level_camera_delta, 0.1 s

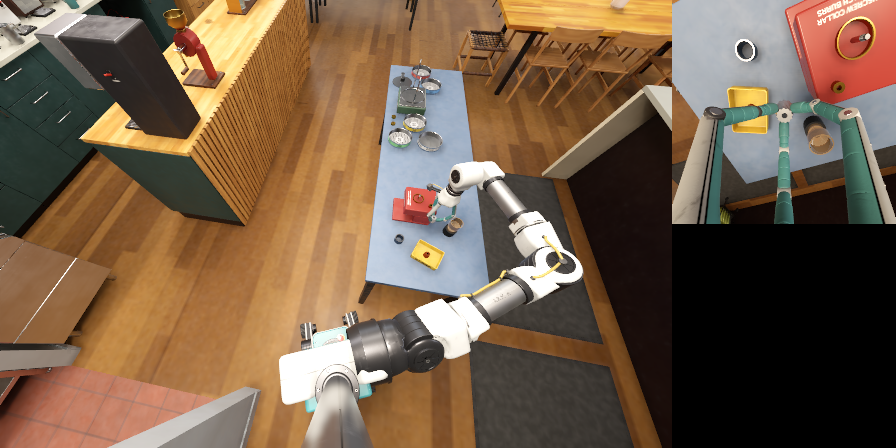R 432 906 507, 0 100 -1, 87 0 49, 20, tips 0 -16 199, 14 8 199, -14 8 199. Base. Camera 1087, -1 88 47, 100 1 0

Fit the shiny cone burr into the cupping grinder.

R485482563501500500485t500507498i490495497m511494497 B500500500
